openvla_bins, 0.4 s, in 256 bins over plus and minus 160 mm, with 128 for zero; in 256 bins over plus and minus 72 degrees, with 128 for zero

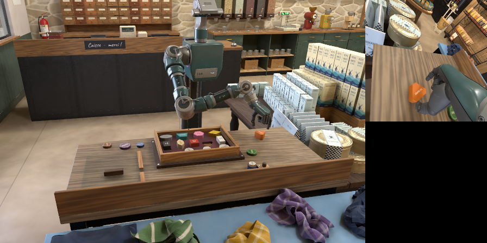R 412 21 1519, -1 92 40, 87 20 -45, 40, tips 15 9 124, 15 85 125, 7 44 74, -10 40 66, -21 39 59. Base. Camera 699, 1 -92 -40

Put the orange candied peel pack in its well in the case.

128 135 131 128 128 127 107 128 128 128 128 128 128 128 128 128 128 128 128 128 128 128 128 128 128
